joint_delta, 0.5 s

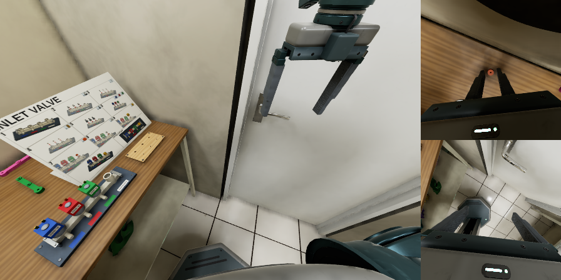R joints -12 137 40 125 -42 79 -121, 391 -267 316, 0 0 -100, -12 -99 0, 128. L joints 104 95 -105 66 -91 88 -119, 345 861 21, 0 0 -100, 100 0 0, 35. Torso joints 636. Base. Camera 132 -12 513, 69 -12 -72, -18 -98 0

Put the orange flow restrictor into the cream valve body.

L496499496498504494499480 B500500500
